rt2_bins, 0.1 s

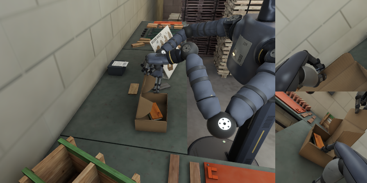R 499 -89 889, 8 31 -95, 21 92 32, 96, tips 15 -12 123, 23 105 125, 6 107 125, -10 41 66, -21 39 59. L 567 80 1099, 44 -11 -89, -86 23 -45, 0, tips 15 -39 124, 24 -53 126, 8 -50 125, -10 -42 56, -22 -42 51. Base. Camera 571 846 1528, 5 -82 -58, -100 -3 -4

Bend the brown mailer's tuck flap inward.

0 128 128 128 128 128 128 22 128 128 128 128 129 128 129 128 127 128 128 128 128 128 128 124 129 123 125 115 128 255 128 128 128 128 128 128 128 128 128 128 128 128 128 128 128 128 128 128
